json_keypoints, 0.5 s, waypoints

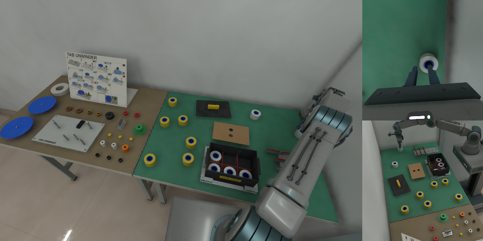R 648 -397 866, 0 1 -100, -5 -100 -1, 27. Base. Camera 0 163 1570, 64 11 -76, 17 -99 0
{"arm": {"points": [648.2, -397.7, 986.3, 649.8, -373.7, 866.5, 647.2, -420.2, 866.2]}, "base": [0.0, 0.0, 0.000]}

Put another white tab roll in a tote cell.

{"arm": {"points": [648.7, -398.0, 963.5, 650.8, -374.4, 843.6, 647.8, -420.9, 843.4]}, "base": [0.1, 0.0, 0.000]}
